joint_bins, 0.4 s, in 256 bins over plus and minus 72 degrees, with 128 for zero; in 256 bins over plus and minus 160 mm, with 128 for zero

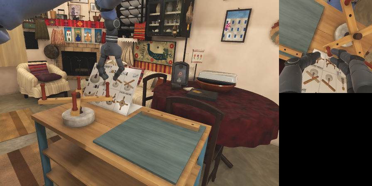R joints 121 14 -108 103 -70 28 56, 698 85 252, -2 5 -100, -55 84 5, 30, tips 0 -27 176, 15 25 178, -15 26 178. Torso joints 634. Base. Camera 189 -628 446, 69 66 -31, 70 -71 5

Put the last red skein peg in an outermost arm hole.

134 133 123 131 130 133 125 51 128 128 128 128 128 128 128 128 128 129 128 128 128
